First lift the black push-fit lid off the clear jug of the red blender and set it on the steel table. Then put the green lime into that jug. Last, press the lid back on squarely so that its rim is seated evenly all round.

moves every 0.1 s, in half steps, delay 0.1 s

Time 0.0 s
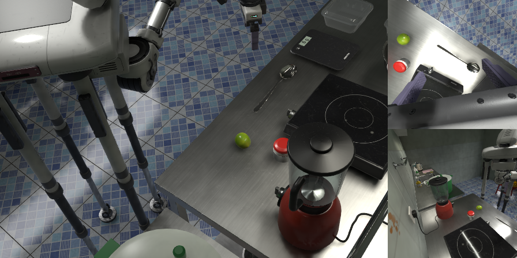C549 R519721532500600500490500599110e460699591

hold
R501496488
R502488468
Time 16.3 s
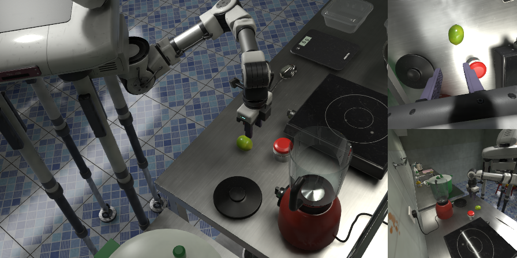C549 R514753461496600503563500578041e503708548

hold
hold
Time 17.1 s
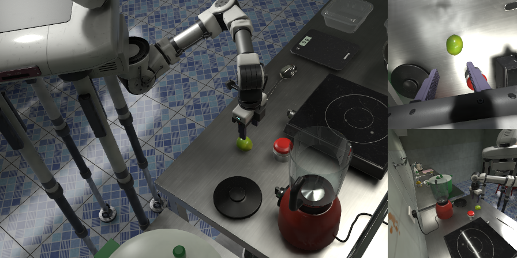C549 R510763470497600503563500578062e501713557

R485532529
R487526524
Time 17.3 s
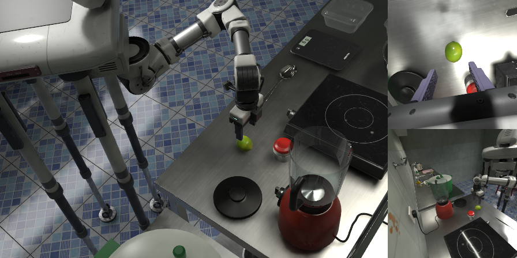C549 R508766472497600503563500578062e500715560

R493514512
R497506504
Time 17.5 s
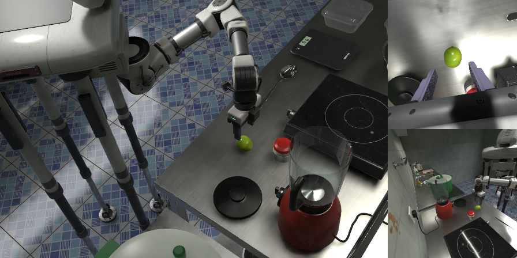C549 R508768473497600503563500578062e499716562

hold
R500500500
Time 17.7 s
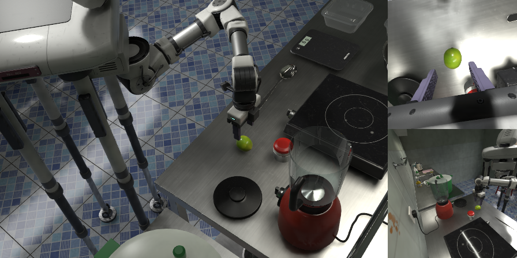C549 R508768473497600503563500578062e499716562

R500502500500500500503
R502518499
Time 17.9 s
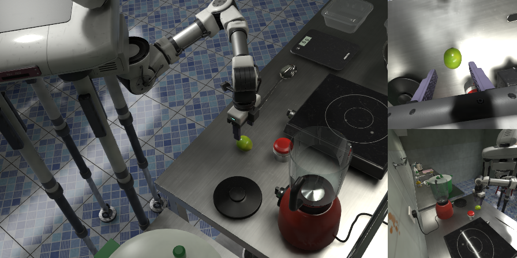C549 R508768473497600503563500578062e499716562

R501536497
R501554497
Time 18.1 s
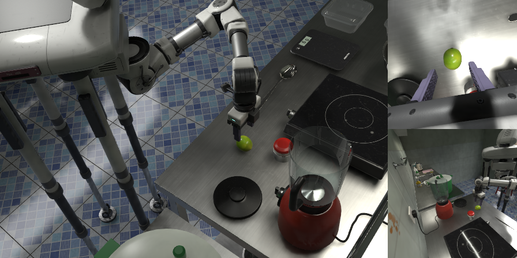C549 R508771473496600503563500578062e500718562

R500562500
R500558500
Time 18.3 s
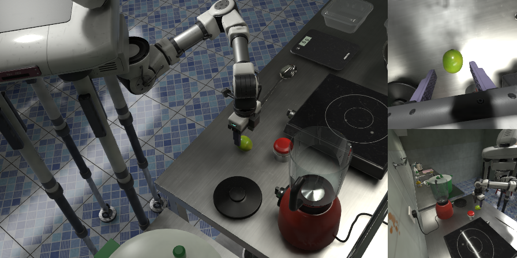C549 R508779473496600503563500578065e500721562

R500550500
R498540501
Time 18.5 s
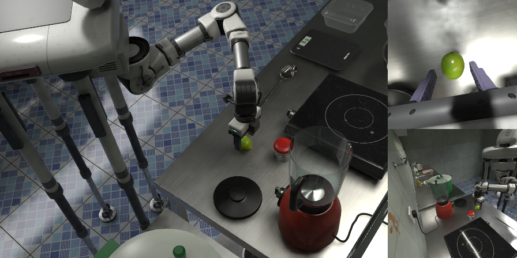C549 R508784473496600503563500578065e501723562

R498532501
R499516503
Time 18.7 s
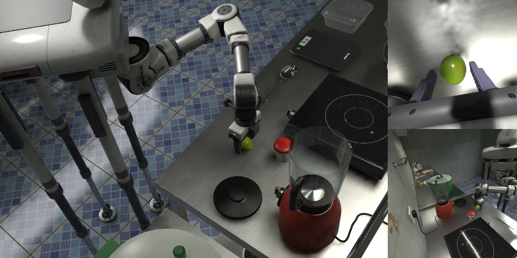C549 R507787473497600503563500578065e501725562

hold
R500500500
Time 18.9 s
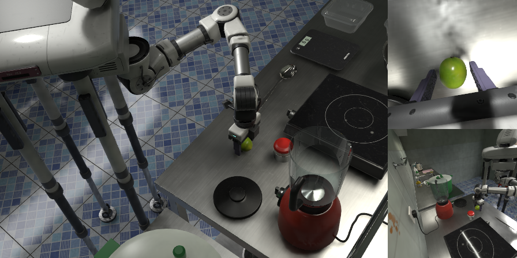C549 R507787473497600503563500578065e501725562

R502500499500500500476
hold
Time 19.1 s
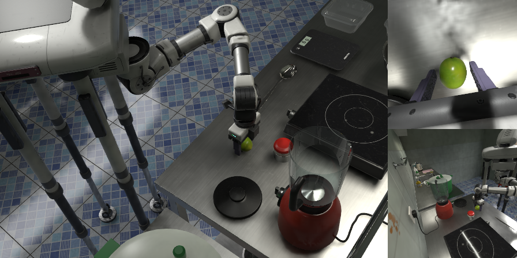C549 R507787473497600503563500578065e501725562

hold
hold
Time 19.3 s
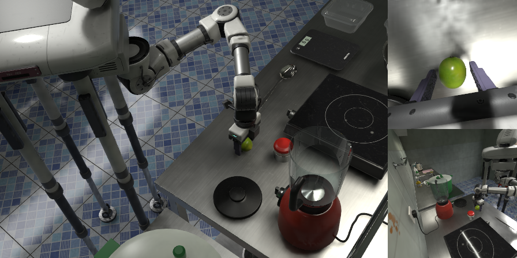C549 R507787473496600503563500578063e501725562

hold
hold
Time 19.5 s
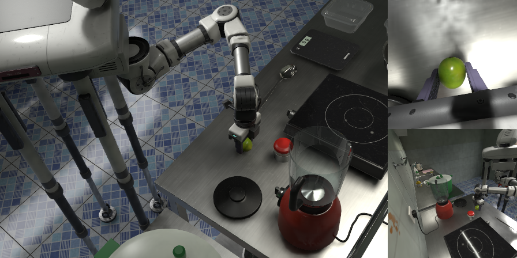C549 R507787473497600503563500578045e501725562

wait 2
R499484498500500500495
R503464496
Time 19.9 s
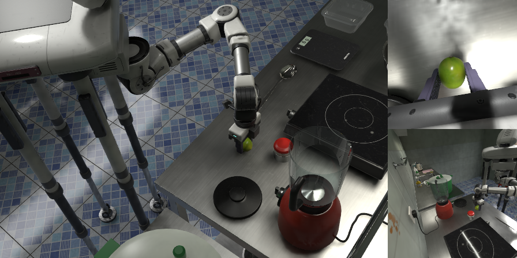C549 R507787473496600503563500578045e501725562

R506444490499498498500
R511432481496496495500
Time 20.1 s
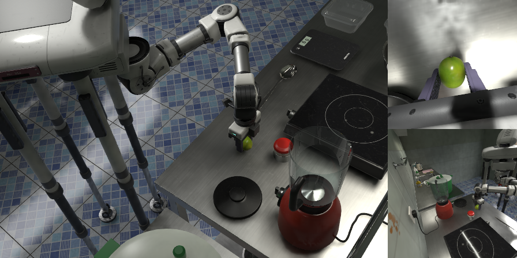C549 R508781472497600503562500578045e501722561

R518420467493494490500
R523412456489492485500
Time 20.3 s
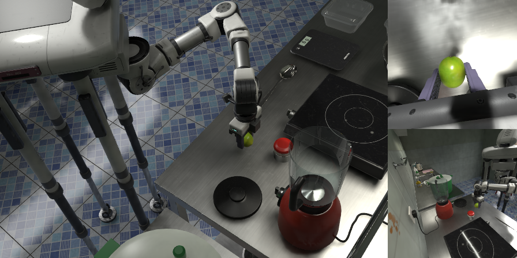C549 R509775470499600501561500579045e501718560

R528406447487490482500
R531404443486488480500
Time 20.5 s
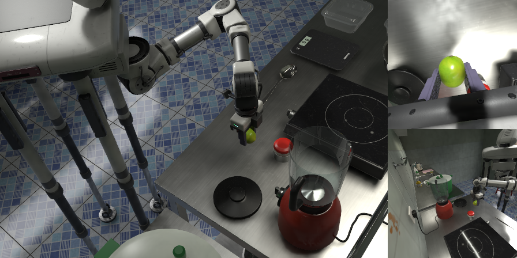C549 R513763464506600496558500582044e501714557

R532402442486488480500
R532402442486490480500
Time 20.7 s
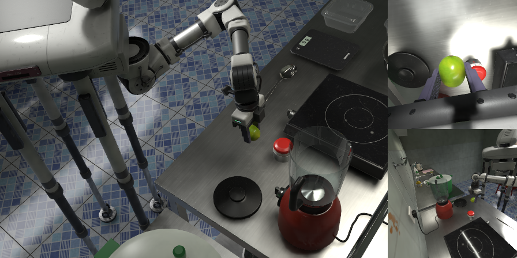C549 R516753458513599492554500584044e501708553

R532402442488490479500
R532402442488490479500e507472450
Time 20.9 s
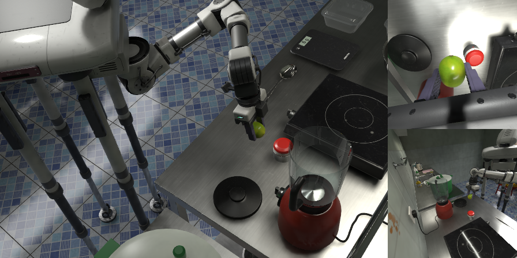C549 R518746454519598489552500585044e501703549

R533400444489490481500e509478445
R533402444490490483500
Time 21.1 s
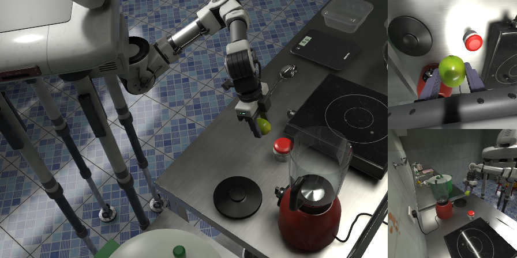C549 R521735448526595485549500587044e502701543

R531402443494494487500
R528402442e500468425
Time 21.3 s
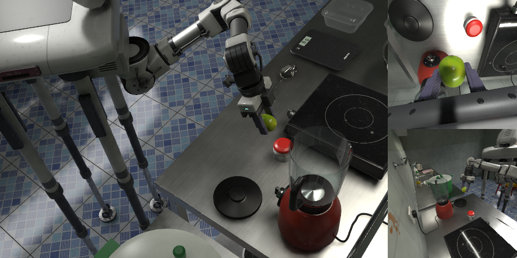C549 R525725442532593483546500589044e501696537

R530404441e504482412
R532408442e496476409
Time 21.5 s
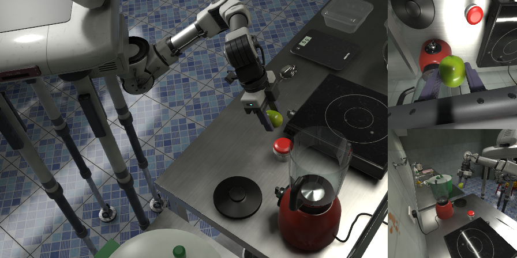C549 R529713434533593483546500589044e502694527

R531410443
R530416441
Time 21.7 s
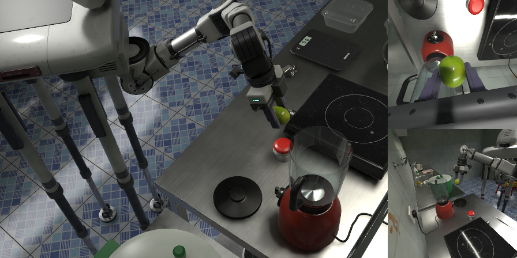C549 R532703429532593484546500589044e500691518

R532430433
R536446427
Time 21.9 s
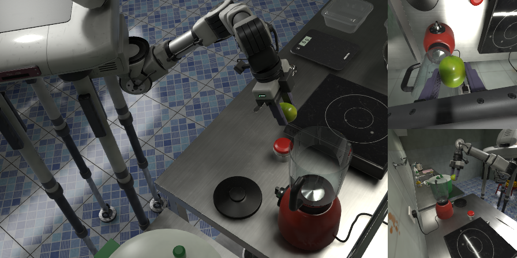C549 R534697424532593484546500589044e497687508

R534470424
R533492425
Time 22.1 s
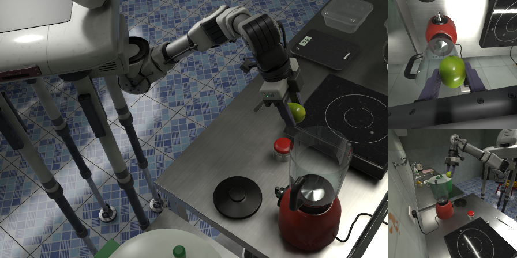C549 R538692414532593484546500589044e494685496

R532520432
R532544442
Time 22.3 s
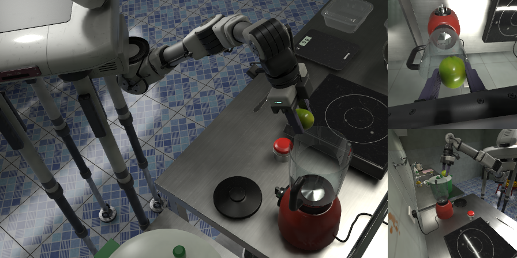C549 R541693407533593484546500589044e491686487

R534564459
R532572474
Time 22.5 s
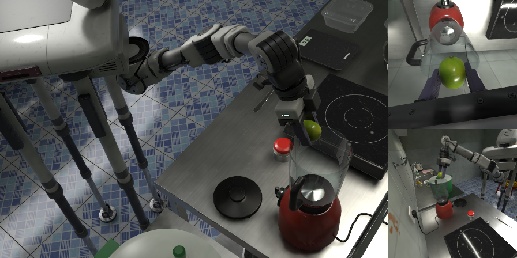C549 R544699402533593484546499589044e491690483

R528570484497498499500
R523562489
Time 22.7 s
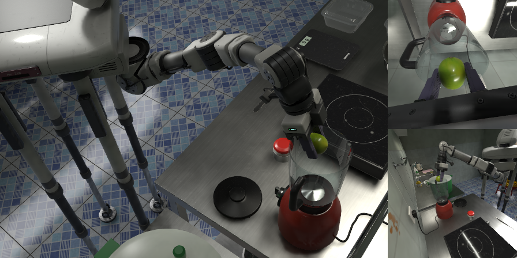C549 R547705401533593484545499589044e494693484

R520552491
R516544492
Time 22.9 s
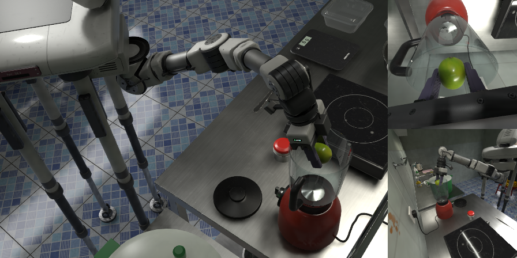C549 R550712399534593483545500589044e496696485

R512534492
R509524496500500500513
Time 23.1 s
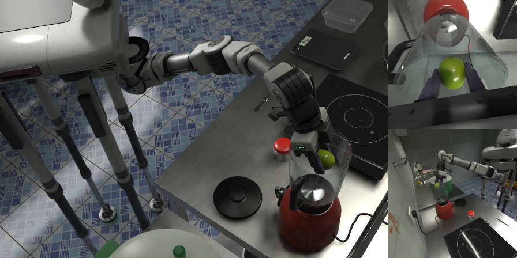C549 R551716399534593483545500589044e497698485

R504514498
hold
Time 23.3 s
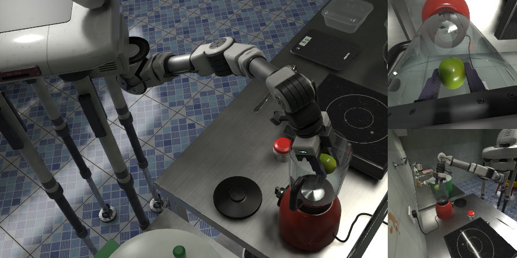C549 R551718398534593483545500589054e498699485

hold
hold
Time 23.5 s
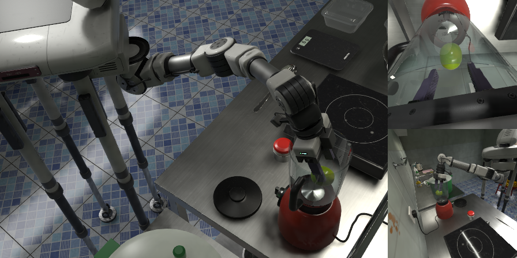C549 R551718398534593483545500589057e498699485

hold
hold
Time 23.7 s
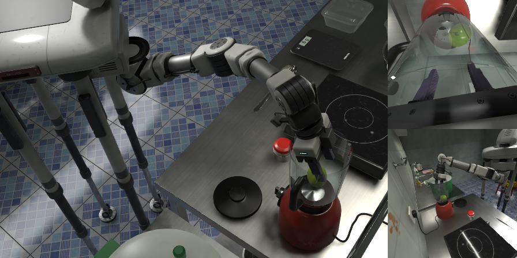C549 R551718398534593483545500589057e498699485

R495482503
R487460506
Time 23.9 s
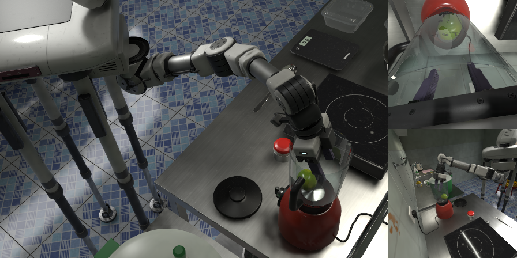C549 R551718398534593483545500589057e497698485

R478442510
R475434512
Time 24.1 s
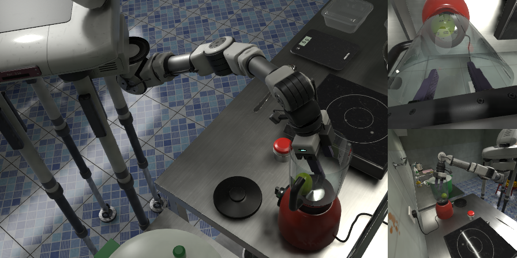C549 R550713399533593483545500589057e496695485

R473432513
R472434511499498498500
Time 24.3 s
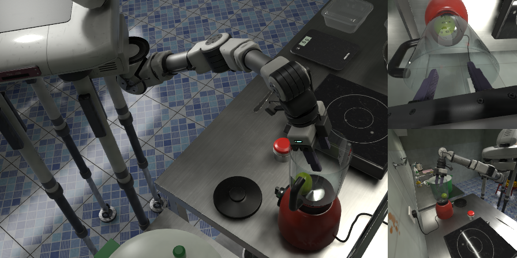C549 R547706400534593483545500589057e493692484

R472446511498494496500
R469460510498492496500
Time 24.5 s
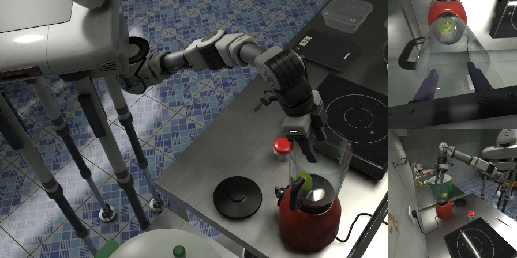C549 R544699402534592483544500590057e491689485

R461474512499492494500
R452486516499492494500e510490540
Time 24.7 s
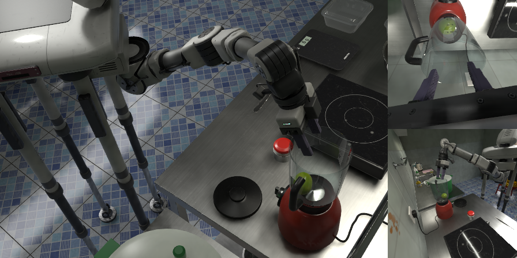C549 R540695403537591484541500591057e491687487

R447496519497490495500e517500541
R447502519497490495515e519510535
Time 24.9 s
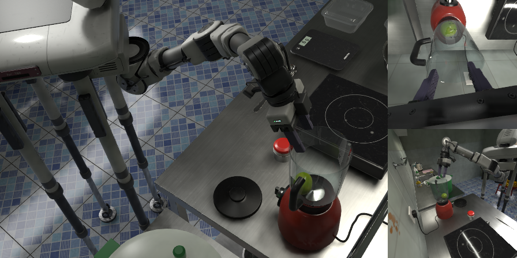C549 R536694405539591484539500592057e493686491

R451516517497490495500e518512533
R452530516497490495500
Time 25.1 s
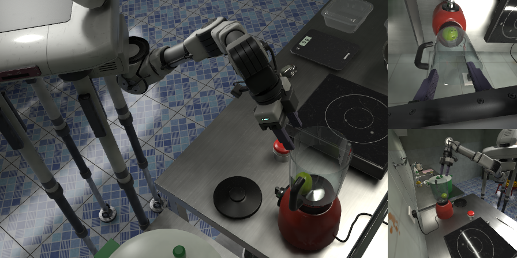C549 R530695406542589484535500594057e495688495

R451550519499488494500
R449566522498486492500
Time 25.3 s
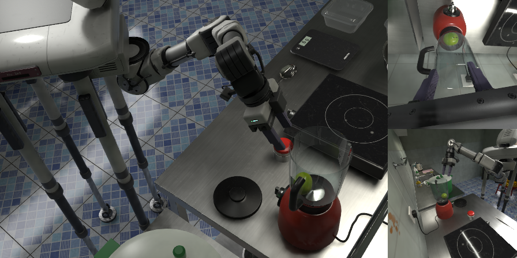C549 R524700409546588485530500595072e496689499

R447580523497484490500
R445590524497482490500
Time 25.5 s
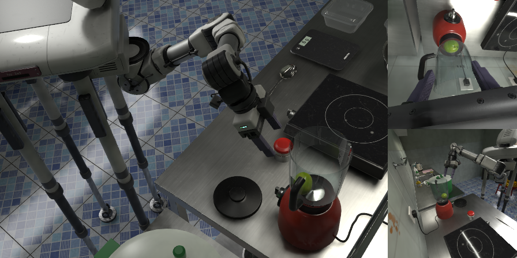C549 R520706411549586487526500596072e499690503

R445596524499482489500e518522518
R447596523499484489500e518526509
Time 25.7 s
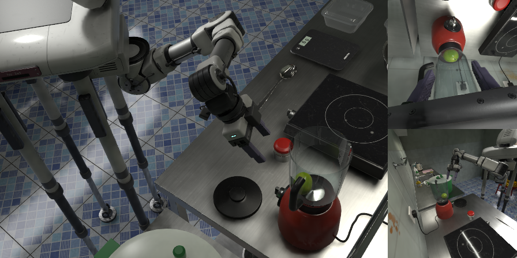C549 R514715413553584489520500598072e500692506

R449598522498488492500
R448600521500492496500
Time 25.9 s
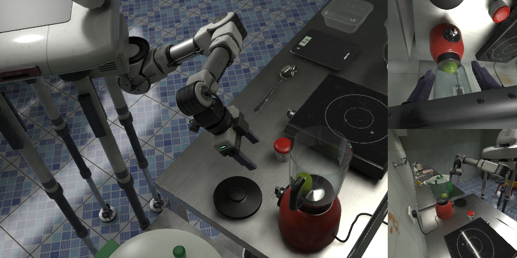C549 R507728416558581492514500599072e502695506

R450600520
R450598520
